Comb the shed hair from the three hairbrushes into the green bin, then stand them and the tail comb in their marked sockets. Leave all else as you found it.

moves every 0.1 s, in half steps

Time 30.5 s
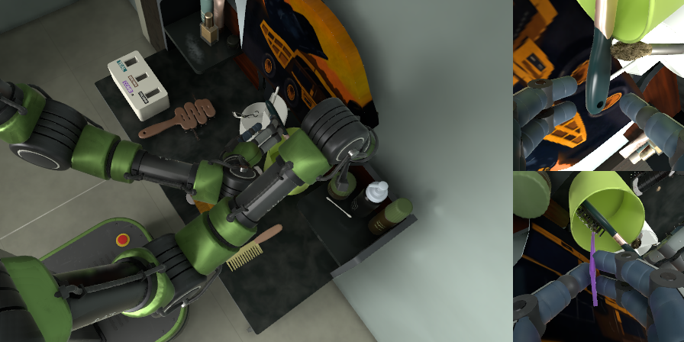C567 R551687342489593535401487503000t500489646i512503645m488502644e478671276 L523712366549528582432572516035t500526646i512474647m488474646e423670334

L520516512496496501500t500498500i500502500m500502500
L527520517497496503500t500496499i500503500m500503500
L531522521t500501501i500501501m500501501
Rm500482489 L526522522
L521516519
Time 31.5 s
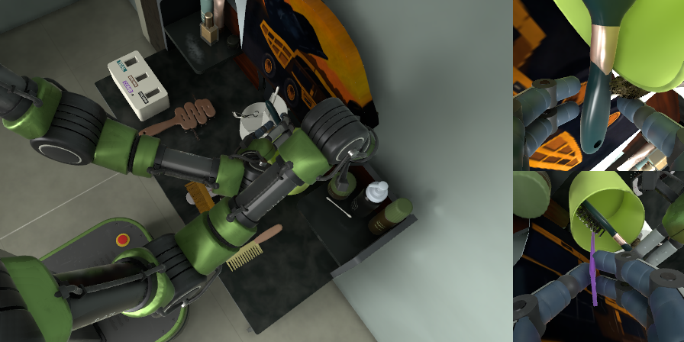C567 R551687342489593535401487503000t500489646i512503645m488502644e478671276 L530717371547530583431571514031t500524646i512477647m488477647e433664335

hold
Lt500494500i500506500m500506500
hold
Rt500521490 Lt500494500i500506500m500506500
Lt500494500i500506500m500506500
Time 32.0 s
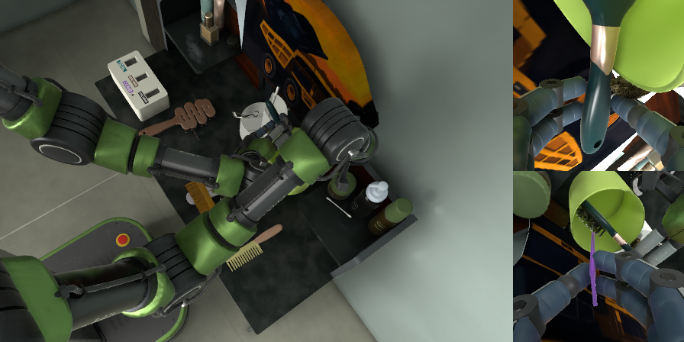C567 R551687342489593535401487503000t500489646i512503645m488502644e478671276 L530717371547530583431571514020t500519646i512482647m488482647e433664335

Lt500494500i500506500m500501500
Lt500499499i500502499m500502499
Lt500491496i500508497m500509497
Lt500483492i500515494m500516494
Rm500481489 Lt500477489i500519492m500520492
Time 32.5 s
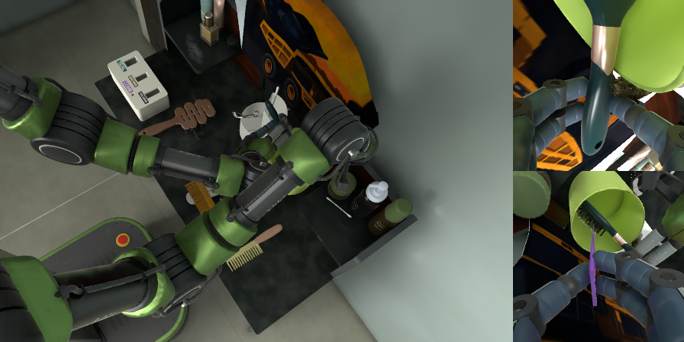C567 R551687342489593535401487503000t500489646i512503645m488502644e478671276 L530717371547530583431571514014t500516645i512485647m488484647e433664335

hold
hold
Li500518492
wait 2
R499500498501500502500
R503502495505498503500
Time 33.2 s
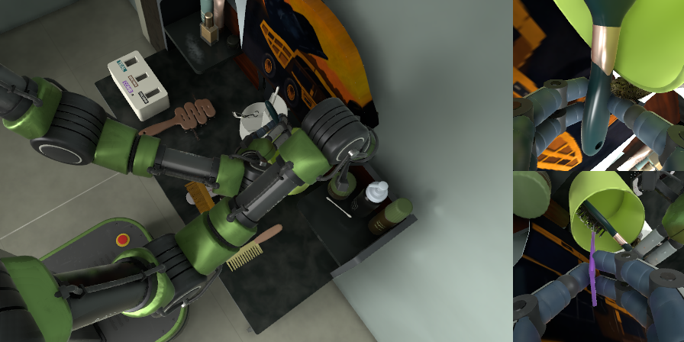C567 R551687342488593535401487503000t500489646i512503645m488502644e478671276 L530717371547530583431571514014t500515645i512485647m488485647e433664335

R510504487508498506500
R513506481512496508500m500481488
R518508477515496511500
R519508476515496511500
R521508475516498513500
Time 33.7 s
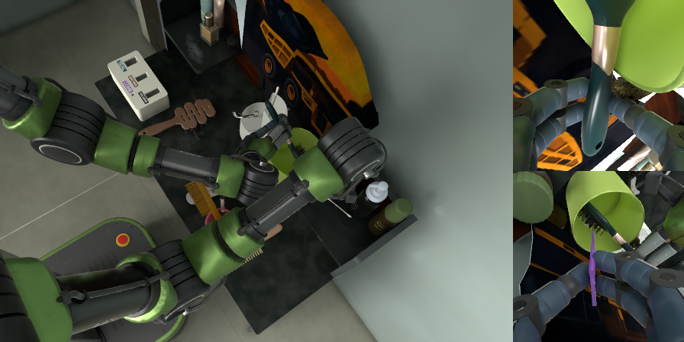C567 R554689339482589542402480499000t500489646i512503645m488501644e480671273 L530717371547530583431571514013t500516645i512486646m488485646e433664335

R521506475515498511500
R519504476515498511500
R516500479512496508500
R511496483509498505500
R504494489505498503500
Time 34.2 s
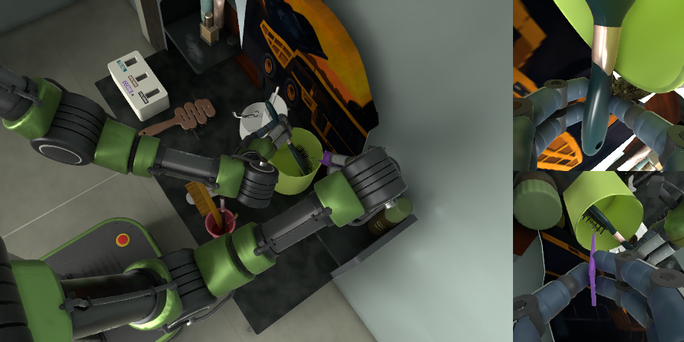C567 R557690335475584549404474496000t500489646i512503645m488501644e483670270 L530717371547530583431571514013t500516645i512486646m488485646e433664335

R500494494
hold
hold
Rt500521491i500483490m500480487
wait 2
R497494497
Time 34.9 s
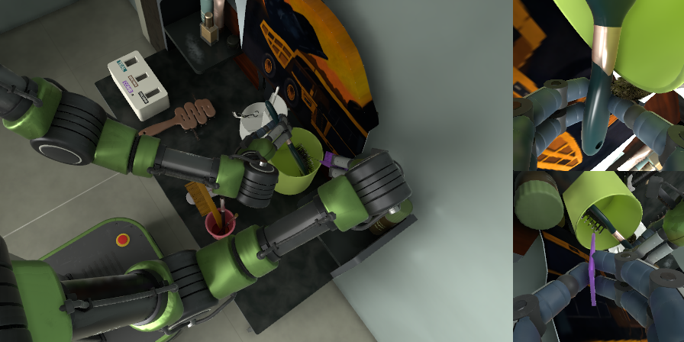C567 R558689334474583550404473495000t500488646i512503645m488501644e483670270 L530717371547530583431571514013t500516645i512486646m488485646e433664335

R499488496
R501482489
R503474485
R503472482
R505470481
